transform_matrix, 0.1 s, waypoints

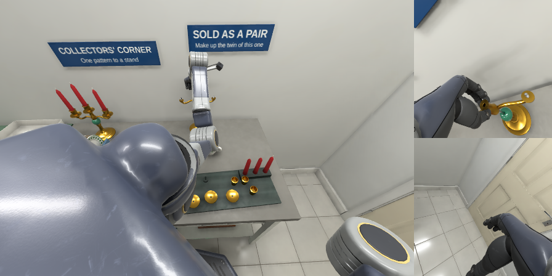R 398 -338 192, 0 0 -100, 100 0 0, 96, tips 15 -12 123, 21 106 124, 4 106 125, -13 107 122, -28 104 102. L 446 690 246, 0 0 -100, -29 -96 0, 9, tips 15 -33 124, 24 -59 126, 6 -55 125, -10 -42 56, -22 -42 51. Base. Head 55 46. Camera 80 68 663, 39 57 -72, 82 -57 0
right matrix: 0.000 1.000 -0.003 0.398 1.000 0.000 0.000 -0.338 0.000 -0.003 -1.000 0.192; gripper: 0.096; thumb: 0.015 -0.012 0.123; index: 0.021 0.106 0.124; middle: 0.004 0.106 0.125; ring: -0.013 0.107 0.122; little: -0.028 0.104 0.102
left matrix: 0.956 -0.294 -0.004 0.446 -0.294 -0.956 0.002 0.690 -0.004 -0.001 -1.000 0.246; gripper: 0.009; thumb: 0.015 -0.033 0.124; index: 0.024 -0.059 0.126; middle: 0.006 -0.055 0.125; ring: -0.010 -0.042 0.056; little: -0.022 -0.042 0.051
base: 0.000 0.000 0.000
head: 0.963 0.804

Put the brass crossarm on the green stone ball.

right matrix: 0.000 1.000 -0.002 0.398 1.000 0.000 0.001 -0.339 0.001 -0.002 -1.000 0.192
left matrix: 0.958 -0.286 0.003 0.444 -0.285 -0.957 0.059 0.691 -0.014 -0.058 -0.998 0.241; gripper: 0.000; thumb: 0.017 -0.042 0.122; index: 0.023 -0.052 0.123; middle: 0.006 -0.052 0.124; ring: -0.010 -0.041 0.057; little: -0.021 -0.041 0.052
head: 0.953 0.805
